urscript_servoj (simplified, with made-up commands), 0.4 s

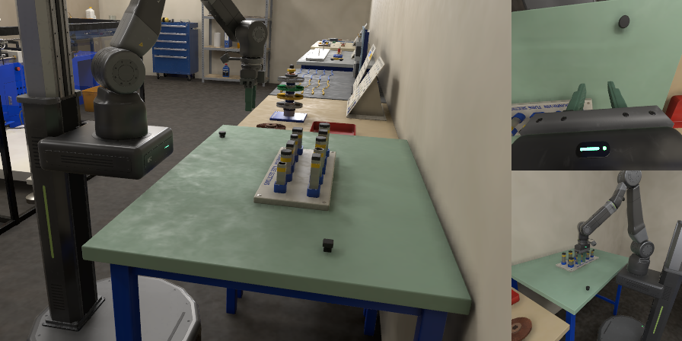R joints -46 32 104 0 44 47, 387 243 134, 0 0 -100, 2 100 0, 41. Torso joints 497. Base. Camera 664 -1194 431, -16 93 -33, 98 18 3
servoj([-0.8030, 0.5538, 1.8112, -0.0062, 0.7750, 0.8232])
rq_move(160)
set_torso([0.497])
set_base([0.000, 0.000, 0.0000])

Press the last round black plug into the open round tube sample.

servoj([-1.0267, 0.6066, 1.8873, 0.0025, 0.6462, 1.0401])
